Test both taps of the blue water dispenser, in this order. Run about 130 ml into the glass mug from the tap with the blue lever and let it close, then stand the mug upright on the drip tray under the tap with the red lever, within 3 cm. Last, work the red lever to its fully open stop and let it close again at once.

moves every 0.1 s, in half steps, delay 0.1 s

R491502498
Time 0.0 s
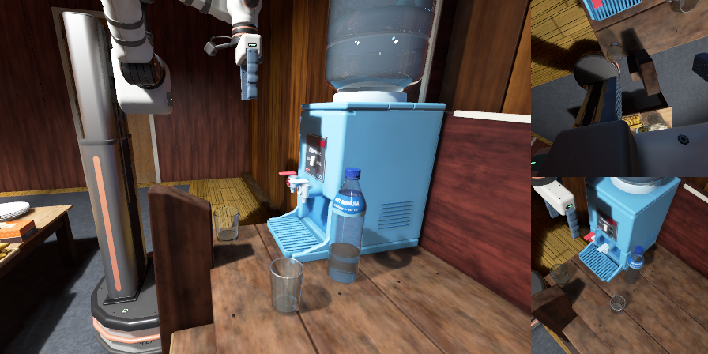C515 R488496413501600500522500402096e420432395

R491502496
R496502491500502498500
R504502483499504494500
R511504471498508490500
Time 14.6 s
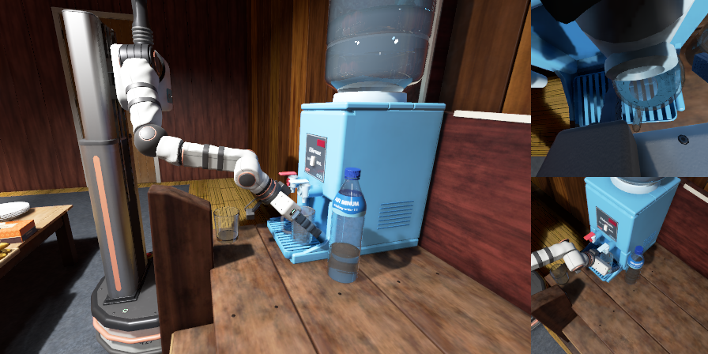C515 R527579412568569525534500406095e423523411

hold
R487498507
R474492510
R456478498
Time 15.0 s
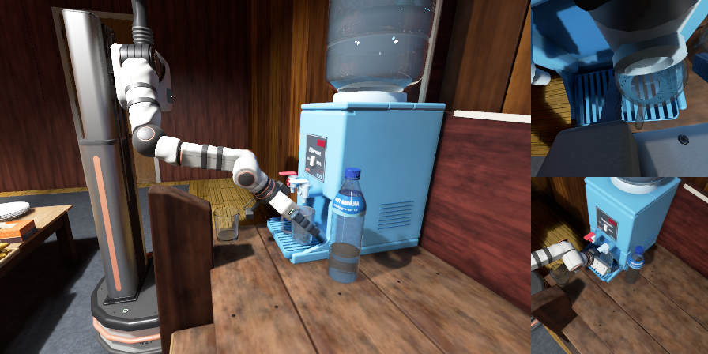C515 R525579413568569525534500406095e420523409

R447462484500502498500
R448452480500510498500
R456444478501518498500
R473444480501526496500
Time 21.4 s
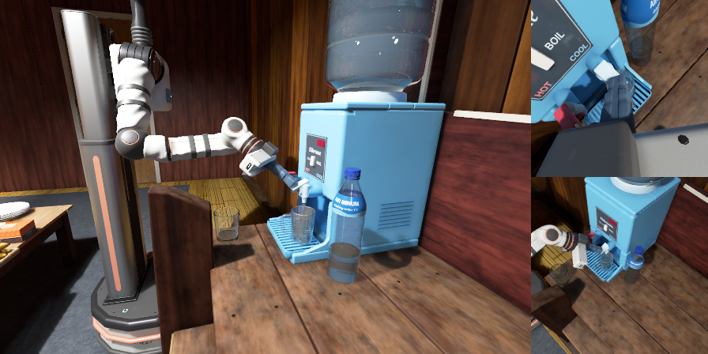C515 R520550402575559472465500406000e411525410

hold
hold
hold
hold
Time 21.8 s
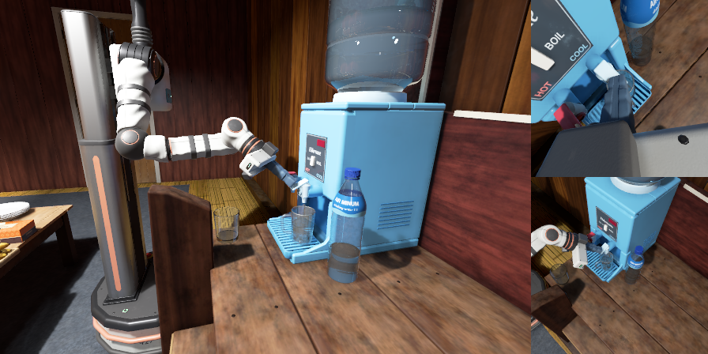C515 R520550402575559472465500406000e411525410

hold
hold
hold
hold
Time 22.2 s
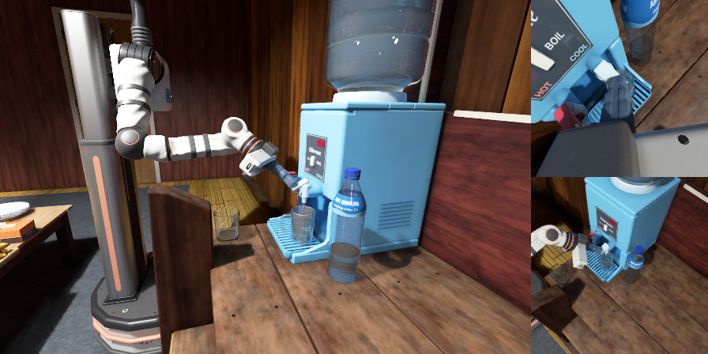C515 R520550402575559472465500406000e411525410

hold
R498512500
R496502499
R494488499
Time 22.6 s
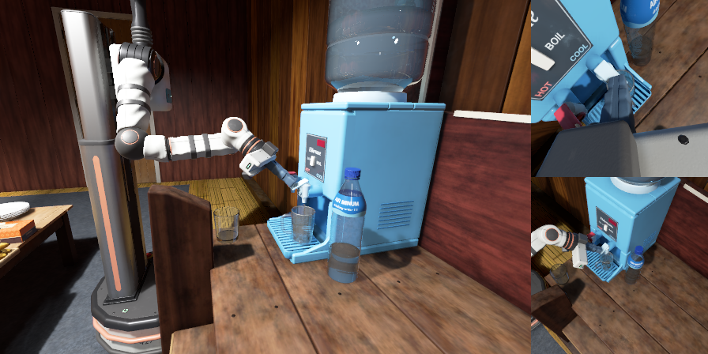C515 R520549402575560472465500406000e411525409

R491474498
R491466498
R491478498
hold
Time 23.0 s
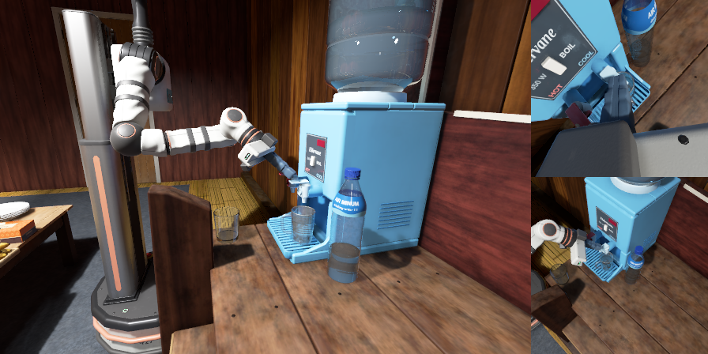C515 R519543402574561472465500406000e411521404

hold
hold
hold
hold
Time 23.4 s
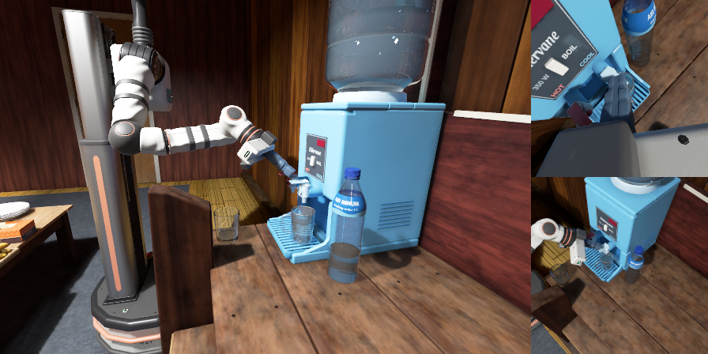C515 R519543402574561472465500406000e411521403

R495500497
hold
R495500497
hold
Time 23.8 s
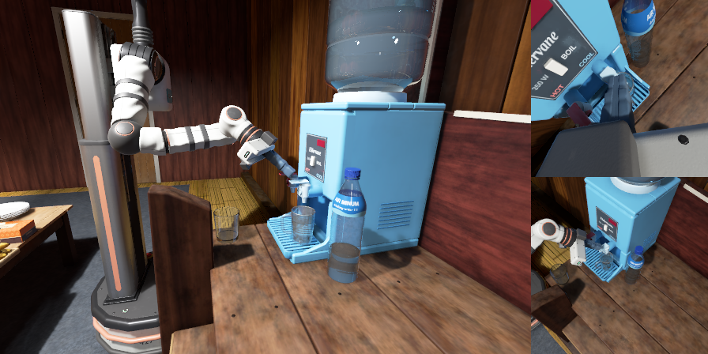C515 R519543402574561472465500406000e411520403

hold
R485498495
R476498493500500500540
R468504495500498500540
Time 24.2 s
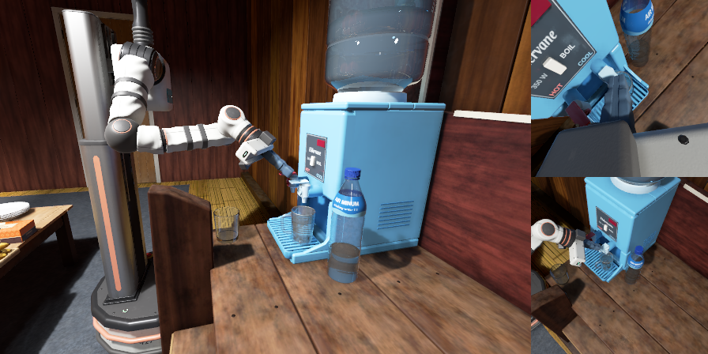C515 R517543402574561472465500406000e410519401

R467516500500494500540
R480536513500488502540
R496556526501484504540
R503570536501480504540
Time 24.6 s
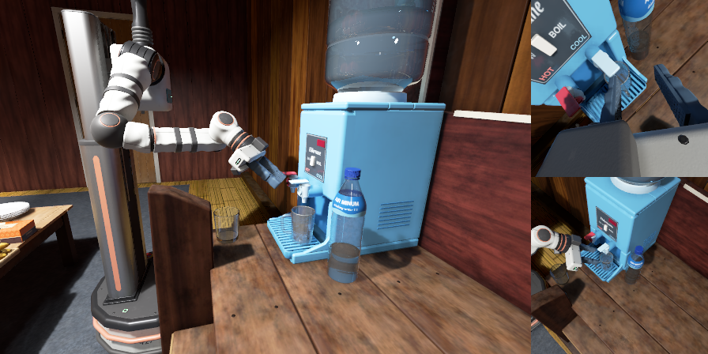C515 R513549403575562477471500404053e405516397

R505578540500478502533
R504574536500480502500
R502564533500482502500
R500544525500488502500
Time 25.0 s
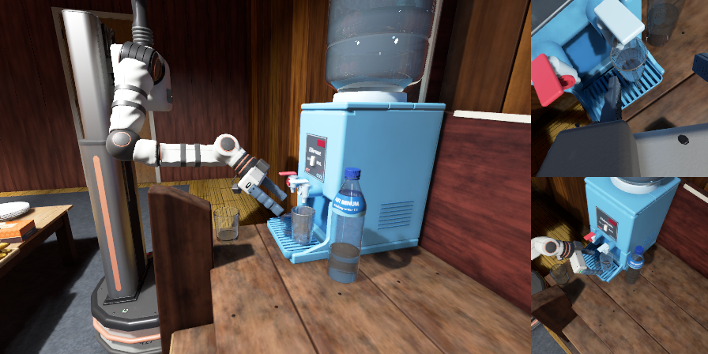C515 R515565411576564489486500401096e404526411

R499526515500492502500
R499512506
hold
R496500501
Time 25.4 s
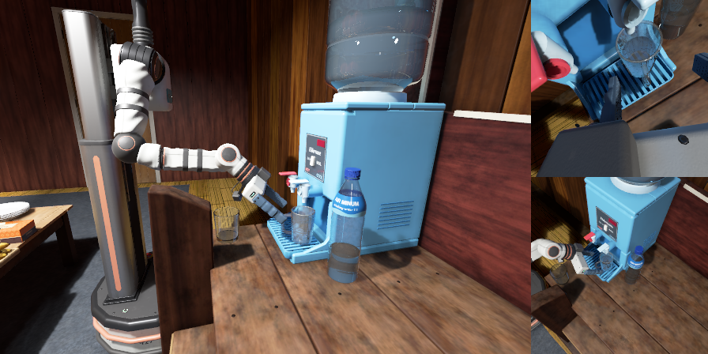C515 R516571414576565494491500400096e405529415

hold
hold
hold
R498500500
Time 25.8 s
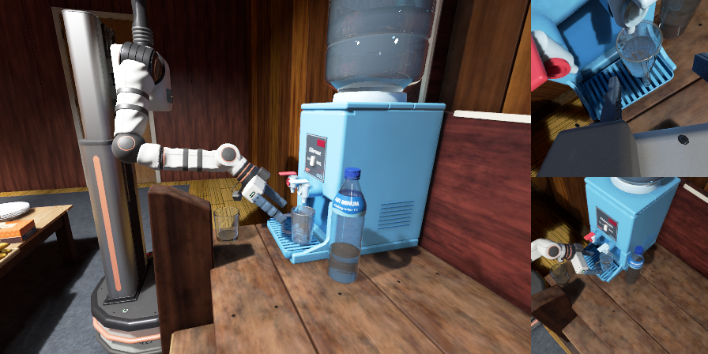C515 R516570414576565494491500400096e405529415

hold
R498500500
hold
R498500500
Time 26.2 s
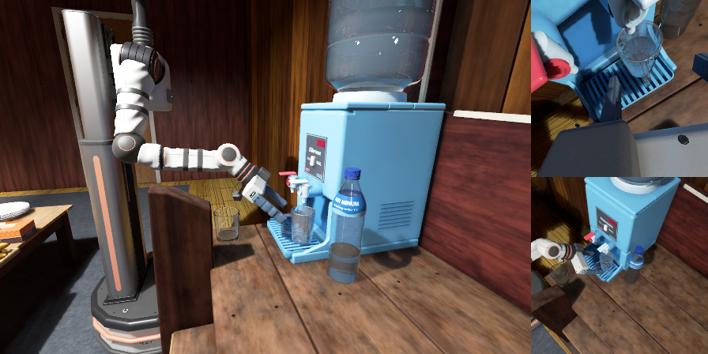C515 R516570414576565494491500400096e405529415

hold
R504504501
R515512501500498498500
R529522499499494496500
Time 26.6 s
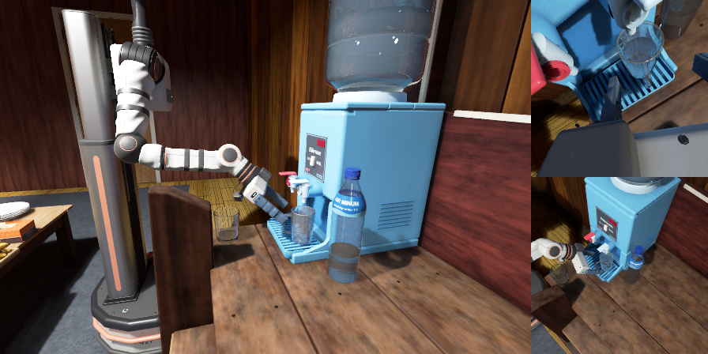C515 R517571414576564494492500400096e406529416

R543532500499494496500
R547532499499494496500
R539522499
R525512494500500500486
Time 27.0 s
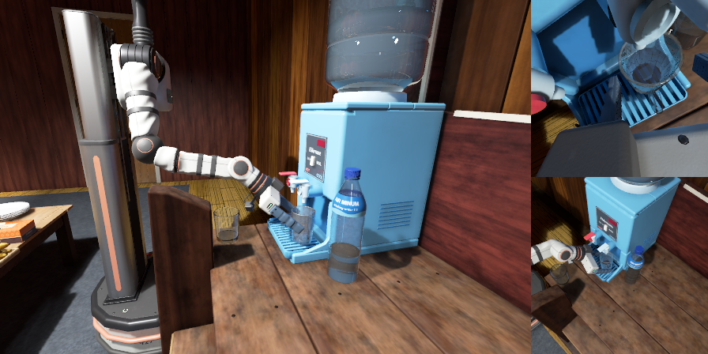C515 R528578414578562498497500400096e417530422

R513506487
R505502485
hold
hold
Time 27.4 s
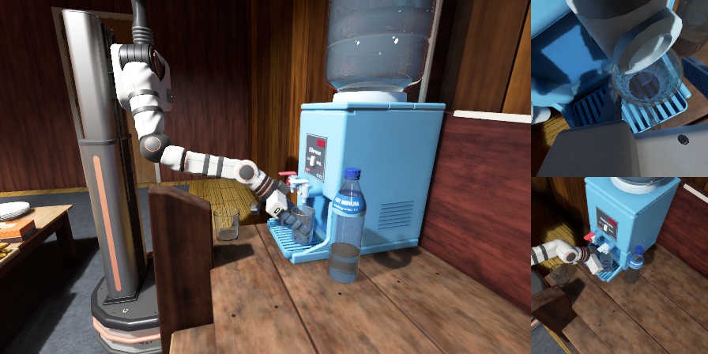C515 R530579411578563497496500400082e420530422

R496500501500500498460
R496500501500500498460
R496500501500500500460
R498500500500500500490
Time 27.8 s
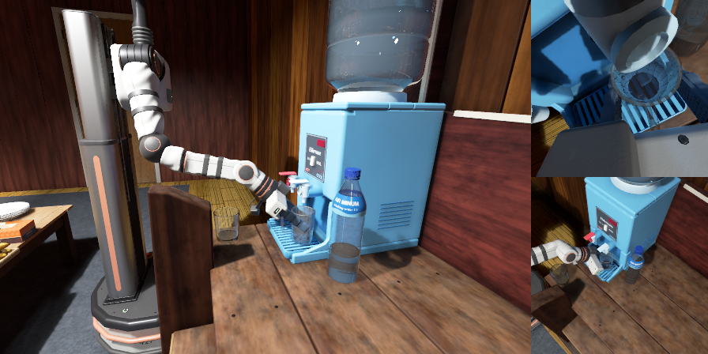C515 R530579411578562497496500400063e420530422

R498500500500500500490
R496500501500500500490
hold
hold
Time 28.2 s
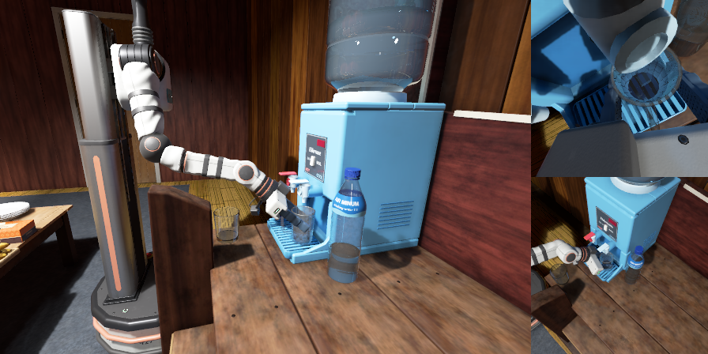C515 R530579411578562498497500400063e420530422

hold
hold
hold
hold
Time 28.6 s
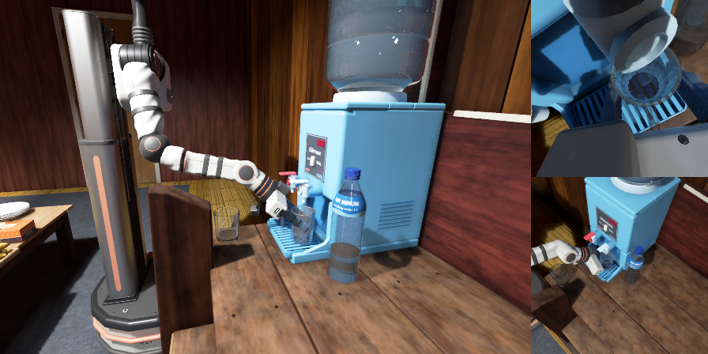C515 R530579411578562498497500400063e420530422

R497500503
hold
hold
hold
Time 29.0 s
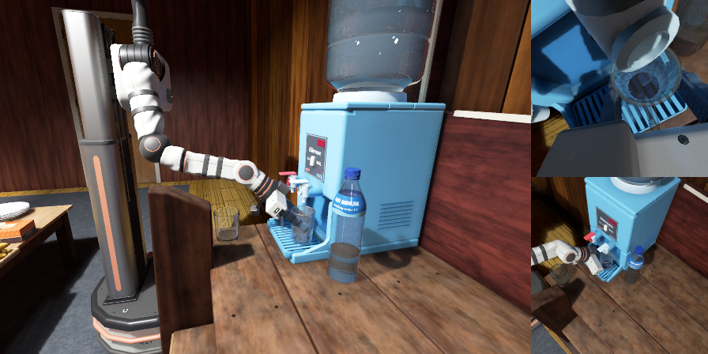C515 R530579411578562498497500400063e420530422

R497494503
R496490507
R494488516
R490490527500498498500
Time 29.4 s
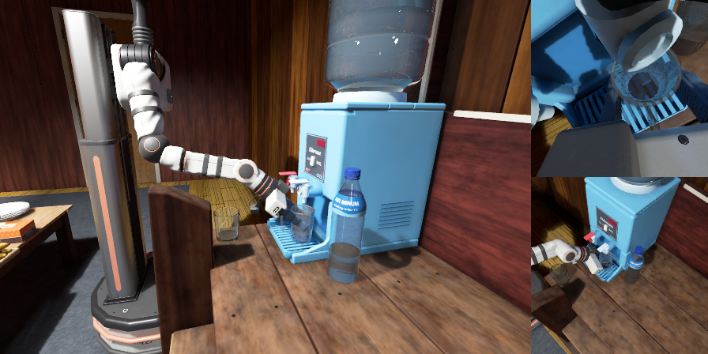C515 R529578413578562498496501400063e419530422

R484494537500496500500
R482496543500494500500
R483498547498494499500
R483498547500494498500
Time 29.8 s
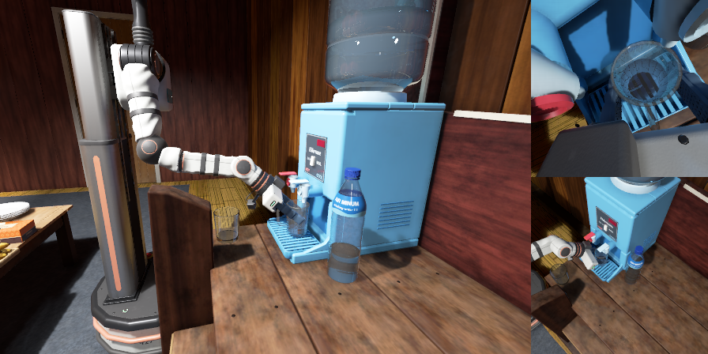C515 R527577421578563500499501400063e416532425

R483498547
R482498545500496500500
R485500539500494500500
R487504530
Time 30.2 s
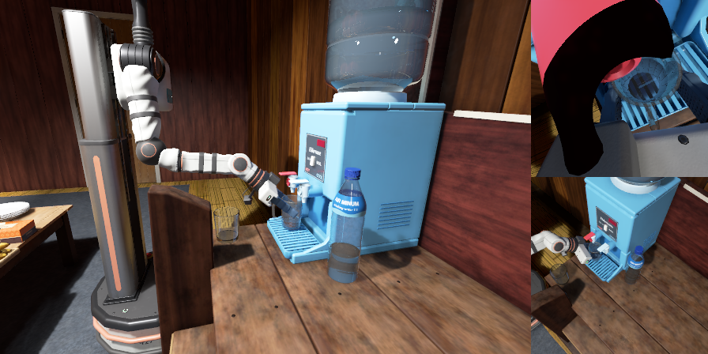C515 R523577431578563502502501400063e412534431

R492508518
R496510507
hold
R496502501498500500500
